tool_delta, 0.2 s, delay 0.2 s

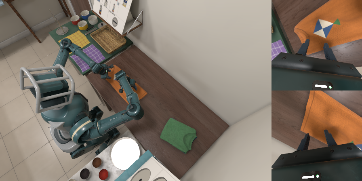R -82 1061 592, 31 95 2, -94 30 17, 50. L -279 1061 738, 21 91 36, 8 35 -93, 50. Base. Camera 1143, -5 88 48, 100 5 0

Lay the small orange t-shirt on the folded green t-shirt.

R470514498490509521500 L513523495493492477500 B500500500
